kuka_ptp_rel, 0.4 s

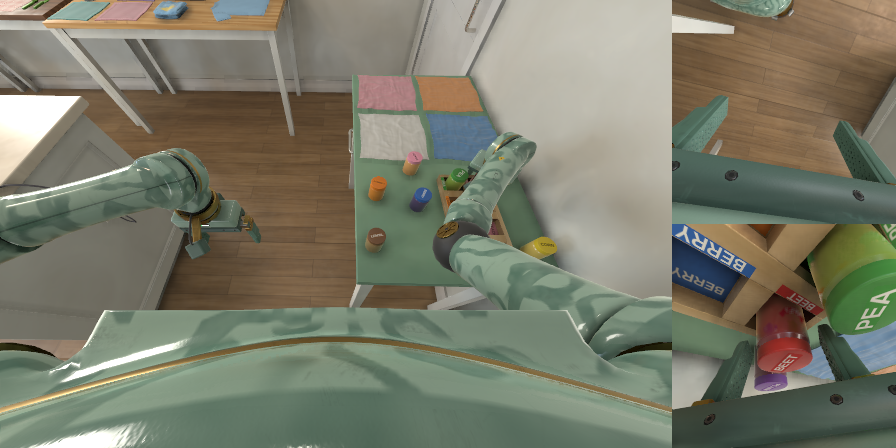R joints 43 -8 48 70 126 75 159, 566 -463 880, 38 -33 -86, 65 76 -1, 68. L joints 53 60 -71 131 100 -110 103, 321 242 964, 0 0 -100, -1 100 0, 110. Torso joints 416. Base. Head 0 62. Camera 106 0 1434, 47 0 -88, 0 -100 0

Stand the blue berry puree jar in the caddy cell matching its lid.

R: PTP_REL {A1 -2.38, A2 2.49, A3 -6.08, A4 0.90, A5 2.32, A6 3.78, A7 2.24}
L: PTP_REL {A1 0.01, A2 0.06, A3 0.04, A4 0.00, A5 0.04, A6 0.03, A7 -0.07}
